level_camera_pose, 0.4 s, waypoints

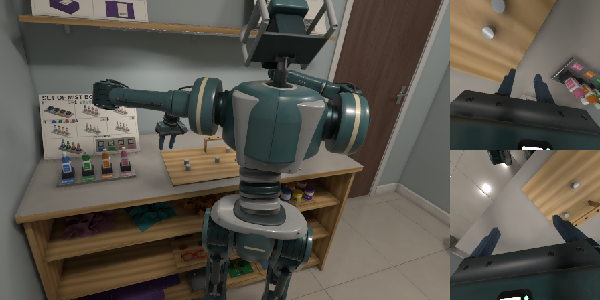R 229 407 1162, 0 100 0, -99 0 17, 110. L -226 557 1118, -21 97 9, -78 -11 -61, 39. Base. Camera 663, 3 44 90, 100 -8 0
R557602540500600500401500517110 L444639529479597509422489439039 B500500500

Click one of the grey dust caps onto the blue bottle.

L467646534500600500407500463039
